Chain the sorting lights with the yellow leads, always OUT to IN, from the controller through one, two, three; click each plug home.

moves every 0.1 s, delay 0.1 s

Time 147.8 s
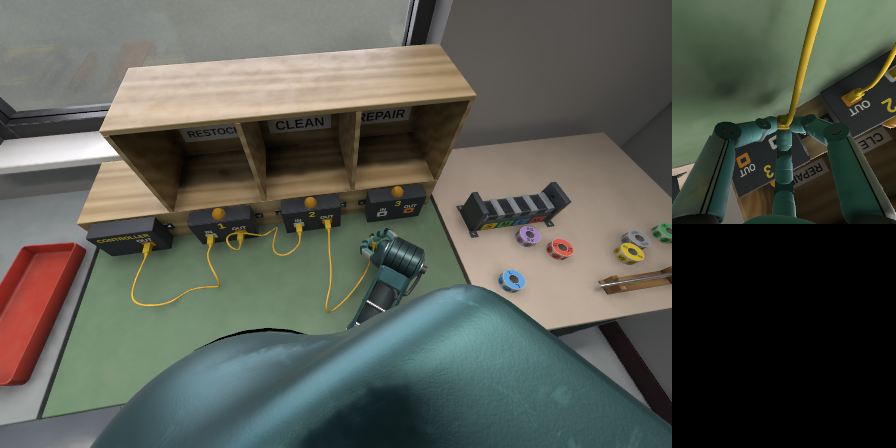C557 R521662342476561575445427541007t500485652i512507651m496503650e496645257 E457557

R513498505501501528500i489491493
R513498505501501527500i489491493
R512498505501501527500i489491493m504497498
R512499506501501527500i489491493
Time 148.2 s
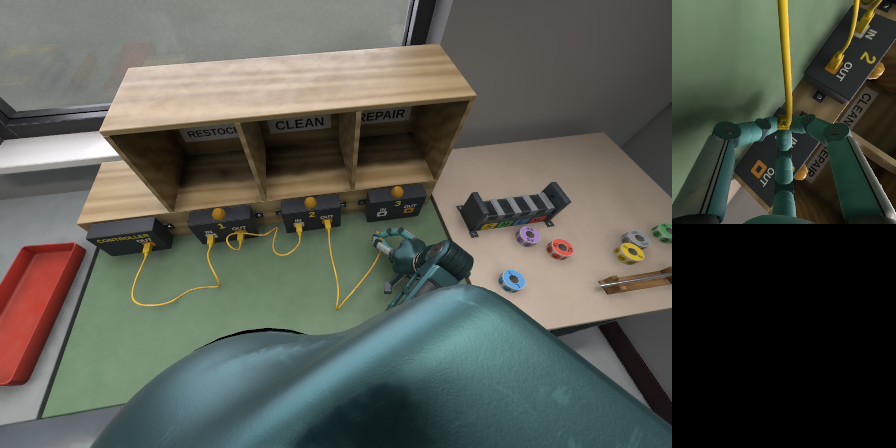C557 R526661345452542577484410540007t500485651i512507651m496502650e507641263 E457557

R512499506501501527500i489490493
R511500506501501526500i489490493m503498498
R509501507501501522500i489490492
R506503510500501517500t501510495i489490492
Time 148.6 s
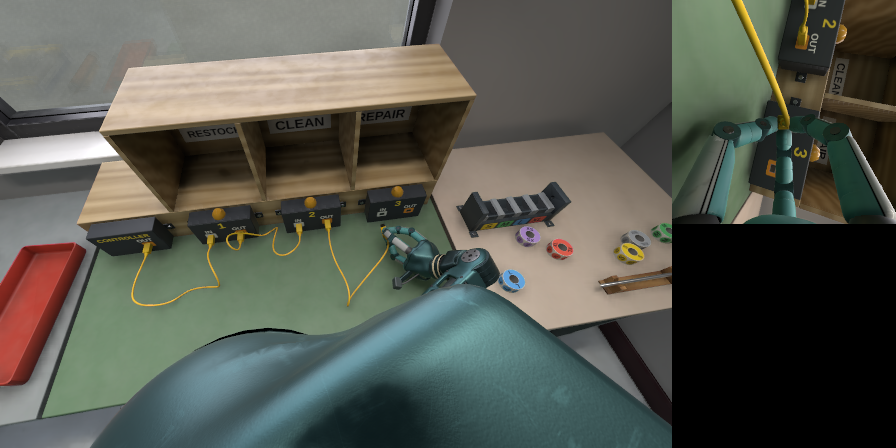C557 R531660347440519578522410539006t500485651i512507651m496502650e518636268 E457557

R502506513500500511500i489489492
R499508515500500506500i489489493m503498499
R499506510t501510495i489489492m502498499
Rt501510495i489489492
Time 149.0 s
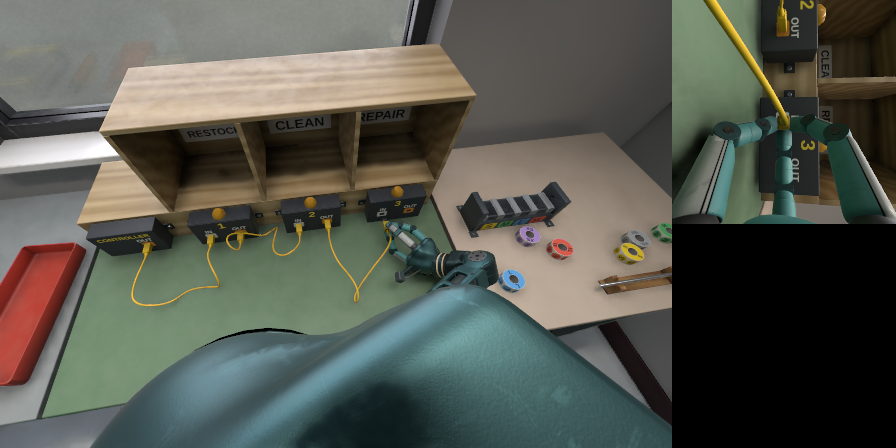C557 R532662353438507578538416538006t500485651i512507651m496503650e524631273 E457557

Rt501510495i489489492
Rt501510495i489489492
R499500500t501510495i489489492m502499499
R499501504500500499500t501511495i489488492
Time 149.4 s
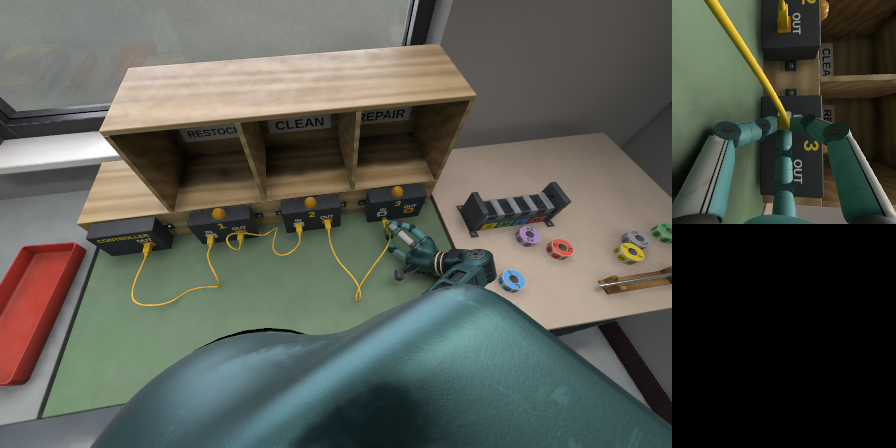C557 R532662354438507578539416538006t500485651i512507651m496503650e525630274 E457557

R498501507501499499500t501511495i489488492
R498500507501499499500t501511495i489488492
R498500506t501511494i489488491
R499500505500500499500t501511494i489488491
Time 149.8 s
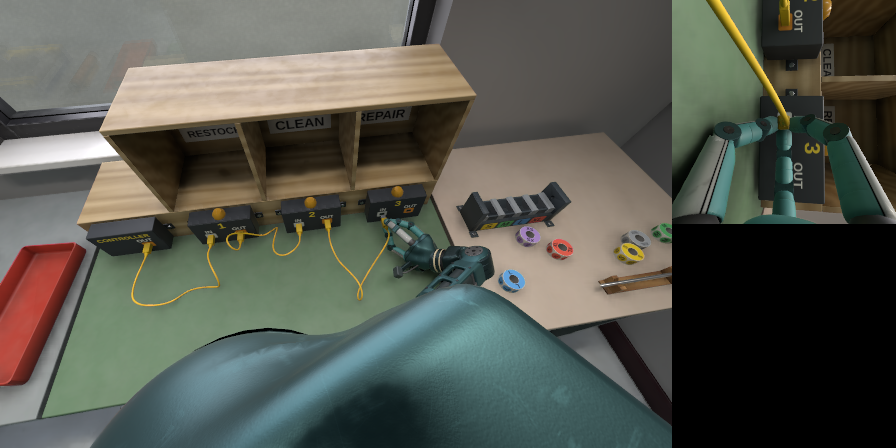C557 R532662356438507578537415537006t500485651i512507651m495503650e525629275 E457557

R500499505t501511494i489488491
R500499505t501511494i489488491
R499500505t501511494i489487491m501499499
Rt501512494i488487491m502499499
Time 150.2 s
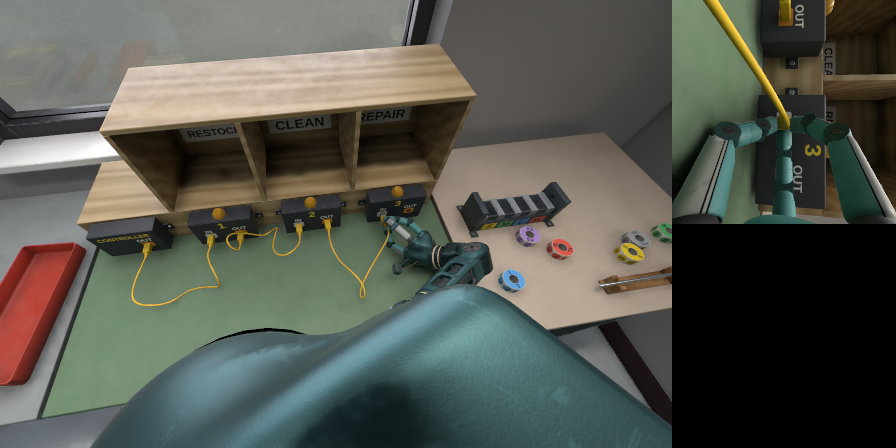C557 R532662358438508578536415537006t500485651i512507651m496503650e526628277 E457557

Rt501513494i486486490m503498499
R499500502t501514493i485485489m505497498
Rt501515492i484484487m505496497
Rt501518490i480482484m509494494
R497501503499505500500t501526483i471477473m520488484
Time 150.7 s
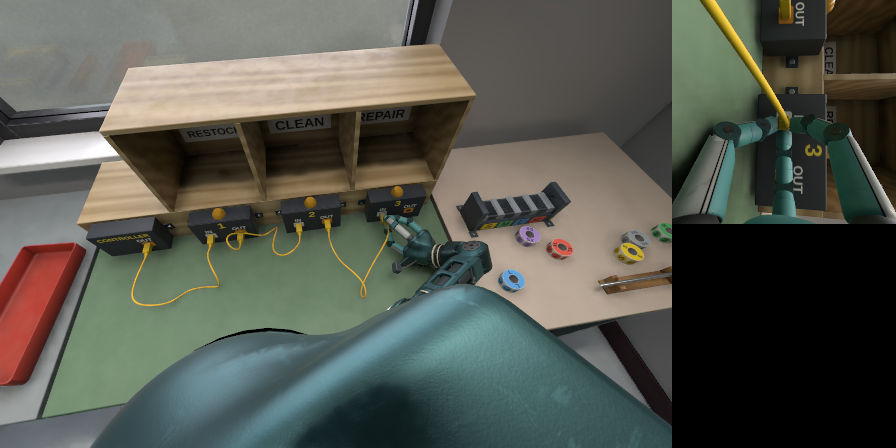C557 R531662359438508578536415537006t500485651i512507651m496502650e526628277 E457557

R495501504498510500500t501528481i469476470m522487482
R494500504498509500500t501529481i469476470
R494500505t501528480i469476469m521488483
R495501506500501500500t501528481i469476470m520488484
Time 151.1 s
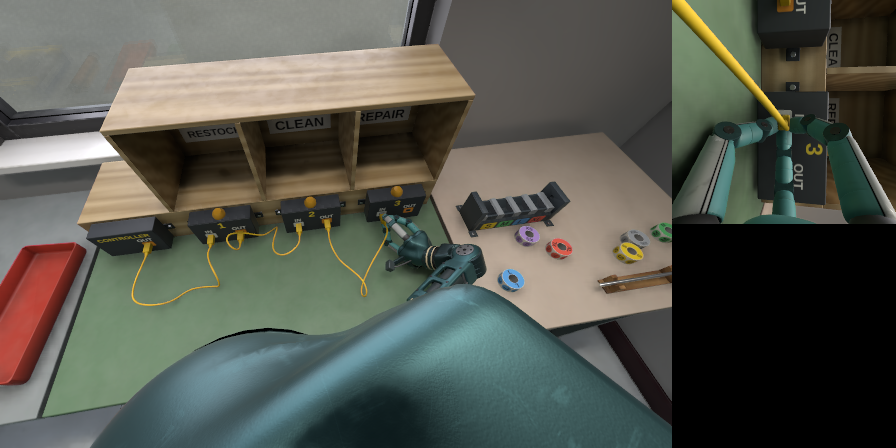C557 R531662360447510584540415535004t500486650i512507650m497502649e521633274 E457557

R495501506t501527481i469476470
Rt501527482i470476471
Rt501527482i470476471m519489485
Rt501527482i470476471
Rt501527482i470476471m519489486
Rt501521487i476480480m514492490
R496501504t500508497i491493495m505497497
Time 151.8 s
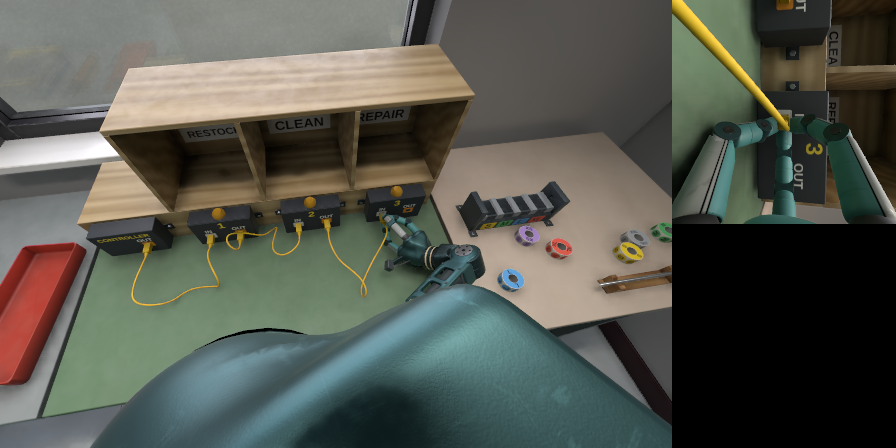C557 R531662360447509584540415535004t500486650i512507650m497502649e520633274 E457557

R498500502t500499500i500500501m499500500
R498500501499500500500t500499500i501501500m499501500
R498499502498500500500t500499499i501501500m498501500
R498499501498500500500
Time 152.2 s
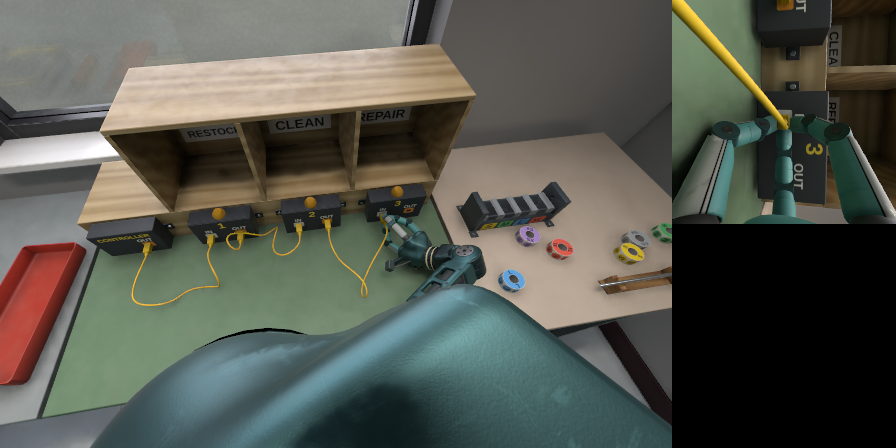C557 R531662359447510584540416535007t500483651i513508651m497502649e520633273 E457557

R499499499498500499500
R499499496498501499500i500500499
R499500494498502500500
R499500490499503500500t500502499
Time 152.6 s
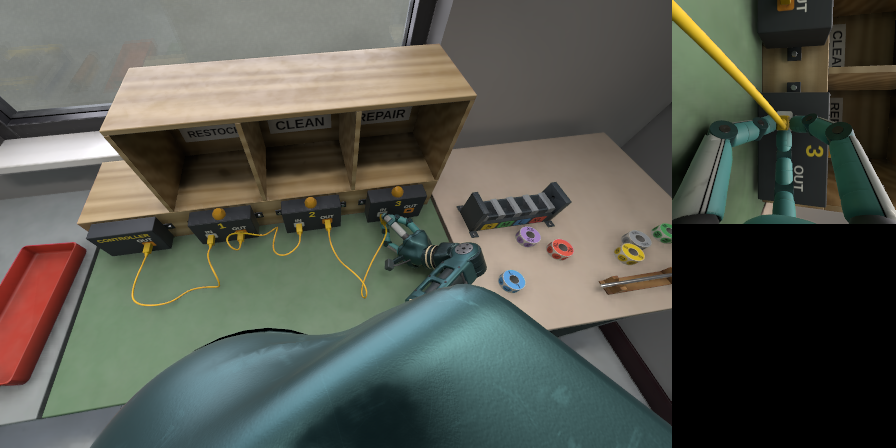C557 R531662359448513584540416538010t500482650i514508651m495503650e519633272 E457557

R498500488499503499500
R497501487498504499500
R497501488498504500500t500498502i502501502m495503502
R498501491499503500500t500499503i500500503m495503503
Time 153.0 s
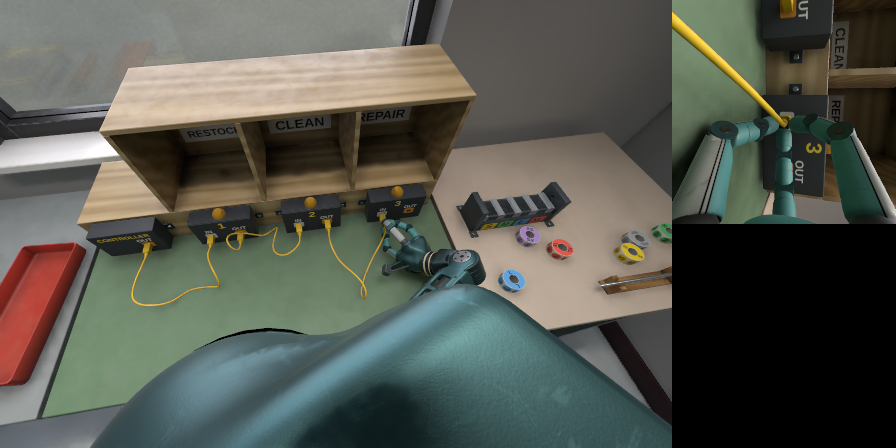C557 R530662354452516586541417538009t500484650i514508650m494503650e515637268 E457557

R499500495t500500502i499500502
Rt500503501i497498501
R500500500500500500500t500505500i495497500
Ri495497500
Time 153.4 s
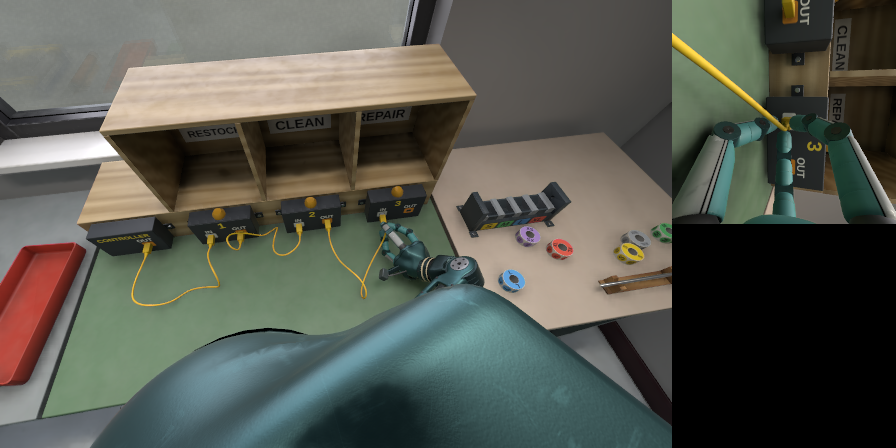C557 R530663352454517587542417537013t500484652i514508653m490506652e513639265 E457557

Rt500505500i495497500
Rt500505500i495497500
Rt500505500i495497500
Rt500505500i494497499
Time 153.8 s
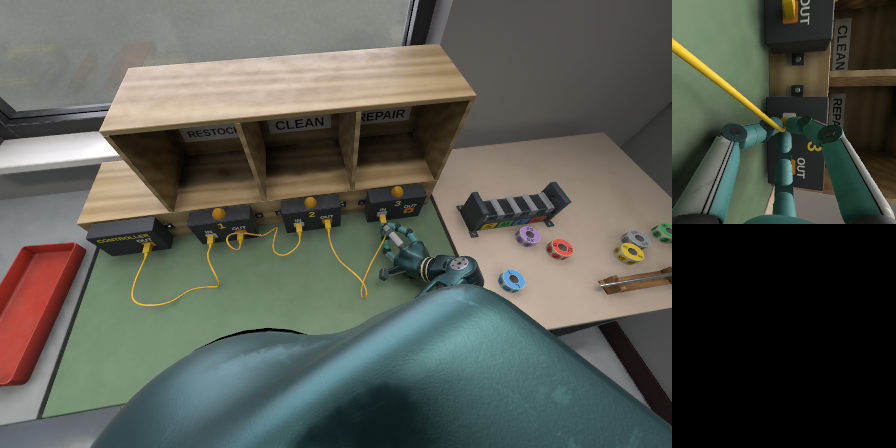C557 R530663352455517587542417537006t500489652i509505653m490506653e513639265 E457557

Rt500506499i495497499
Rt500507497i490494495m507496497
R500499503t500509496i488493494m509495496
R500499506t500509495i488493493
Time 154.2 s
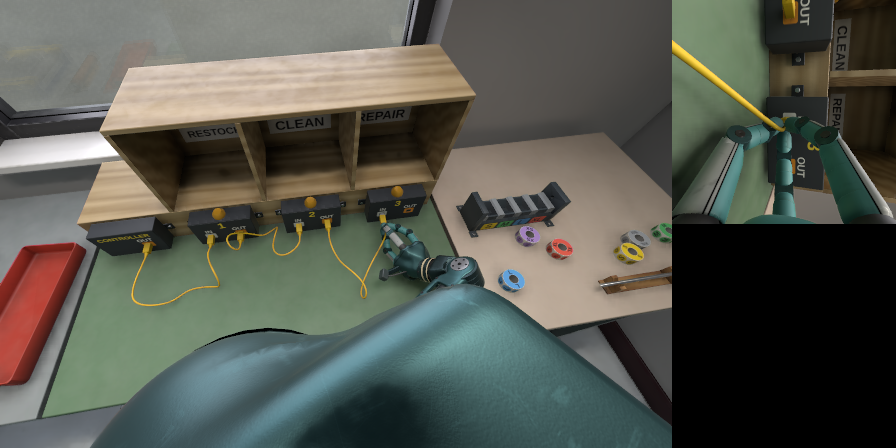C557 R530663352454517587542417538005t500490654i509505655m490506653e513639265 E457557

R500499508
R500499509
R499499510
R498499511
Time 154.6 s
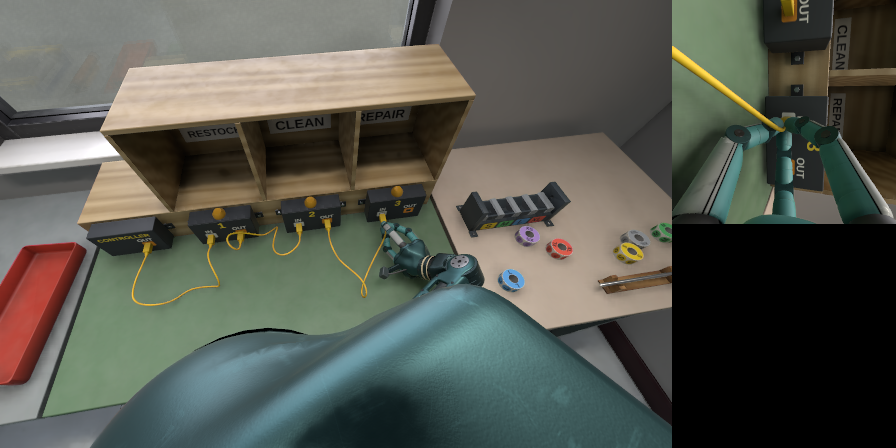C557 R530662353454517587542417538000t500490654i508505654m495503651e514638267 E457557

R498499511
R497499513
R496499515
R496499516
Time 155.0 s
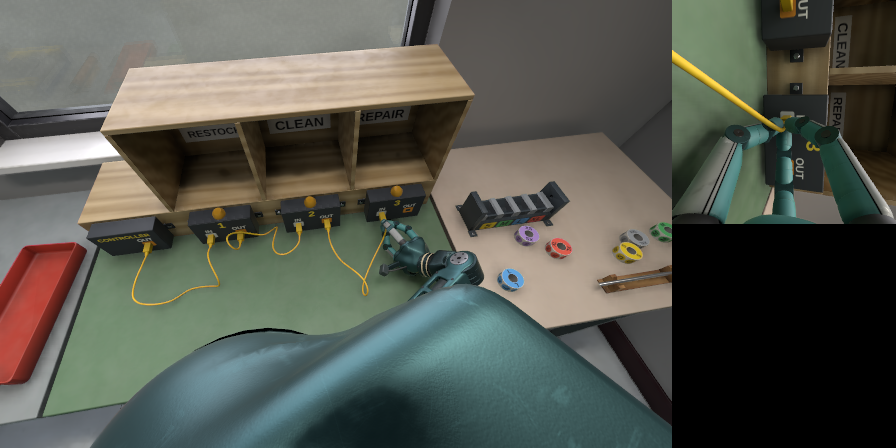C557 R530662355454517587542418538000t500490653i508505654m495503650e514638268 E457557

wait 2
R495499516
hold
R496499515
hold
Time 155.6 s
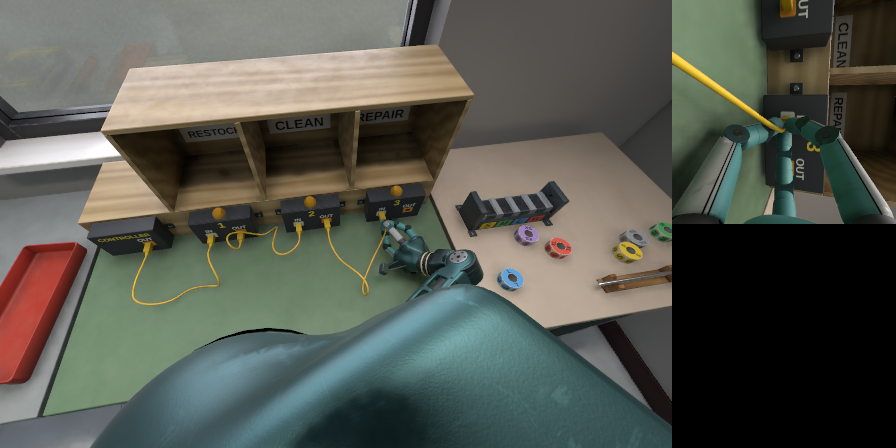C557 R530662356454517587542418538000t500490653i508505654m495503650e514638269 E457557

hold
R497499511
R497499507
R498500504
R499500501
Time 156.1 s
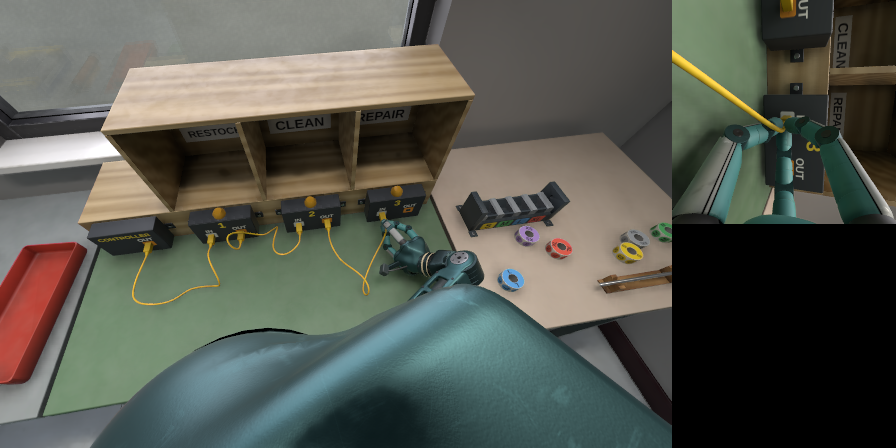C557 R530662355454517587542418538000t500490653i508505654m495503650e514638268 E457557

R499500501
hold
R498500502
R499500502
R500500501
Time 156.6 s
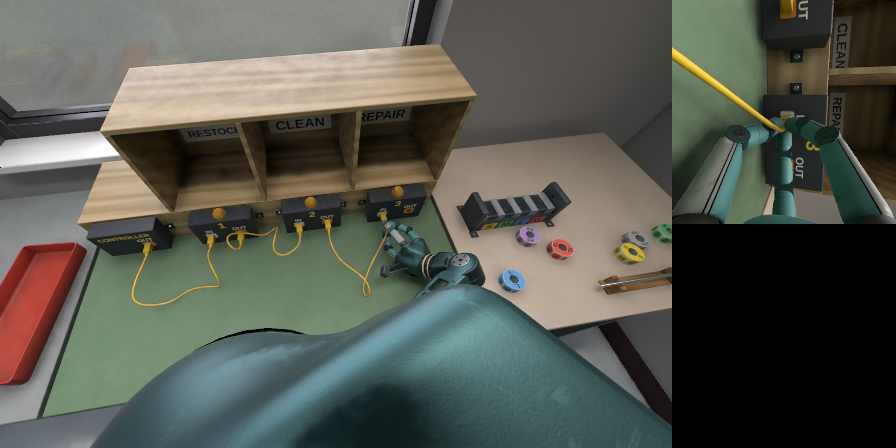C557 R530662354455517587542417538000t500490653i508505654m495503650e514638267 E457557

hold
hold
hold
R500500500
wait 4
R499500502499500500500t500507497i491495495m502499499
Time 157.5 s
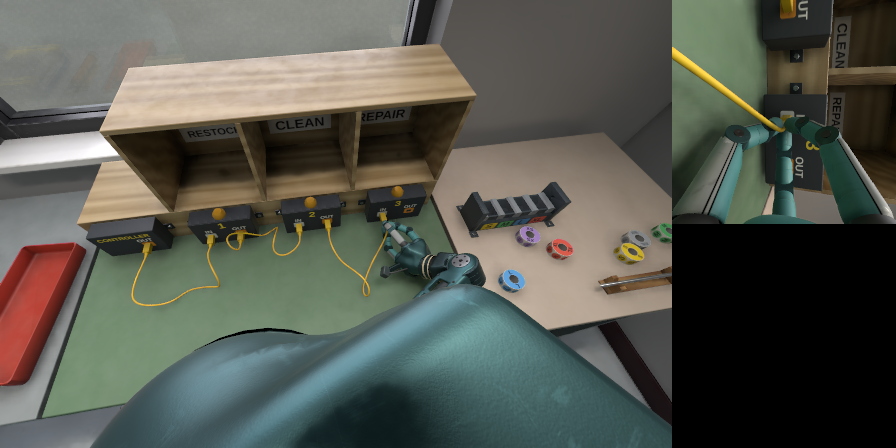C557 R531662353454517587542417537000t500490653i508505654m495503651e514638266 E457557

R499500503498500500500t500499498i499500497m495503500
R499499502498500500500t500491499i508504499m489507502
R499499502498501500500t500489499i510506499m487507502
R501500501498500499500t500489500i511506500m490506502
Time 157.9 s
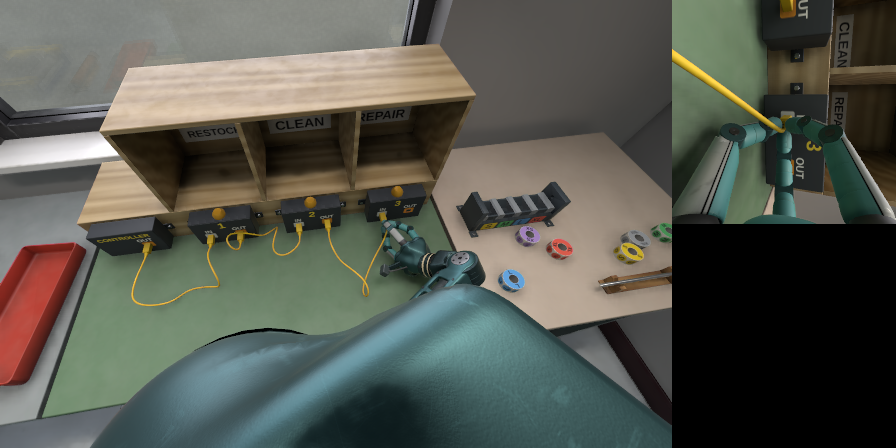C557 R530662354455519587542418539010t500486652i511506652m489506651e514638267 E457557

R503500499498500499500t500499500i503502500m498501501
R507499497t500497500i504502500m496502500
R511498495499500500500
R514497494
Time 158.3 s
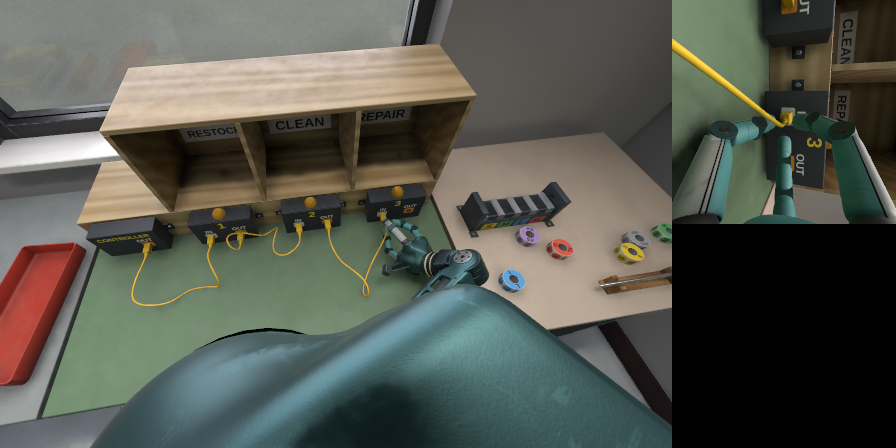C557 R532662353455521587541419541025t500479652i518511652m482510652e515637267 E457557

R516495493t500498500
R516489492502501500500
R516481490504503500500
R513472487507504499500
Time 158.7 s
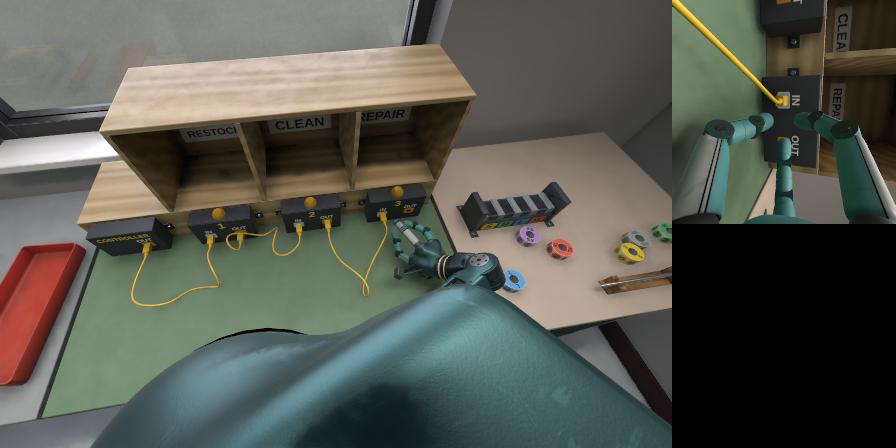C557 R539658350456520588542418539030t500476652i520512652m480512652e519636267 E457557

R509466484509505498500
R507465480510507498500
R505466478511508498500
R503469480511507498500
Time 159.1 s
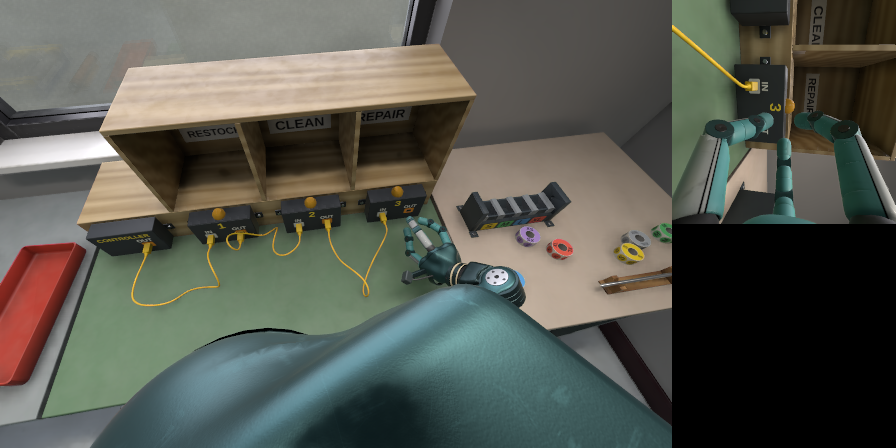C557 R544644342465509593542413525030t500476652i520512653m480512652e517638261 E457557

R502474483509506499500
R501485490506503499500
R500495497
hold
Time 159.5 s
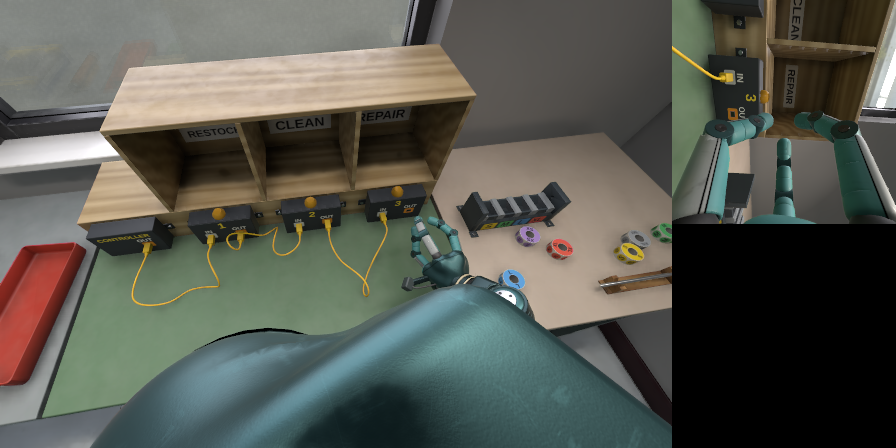C557 R545634337472500596542410512030t500476652i520512653m480512652e513641256 E457557

hold
R500500500
hold
hold
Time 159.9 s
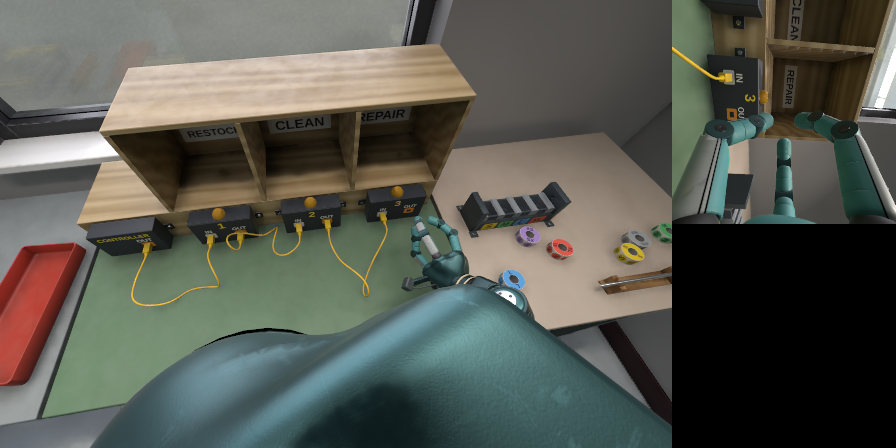C557 R545634337471500596542410512030t500476652i520512653m480512652e513641255 E457557

hold
hold
hold
hold
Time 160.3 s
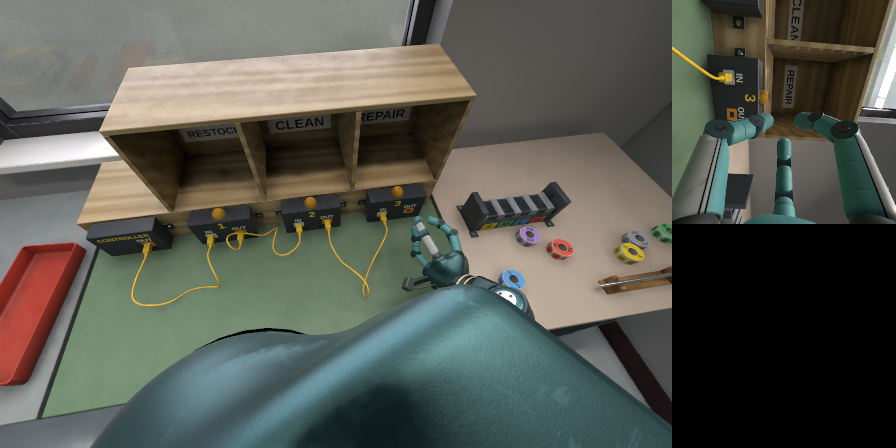C557 R545634337471500596542410512030t500476652i520512653m480512652e513641255 E457557

done
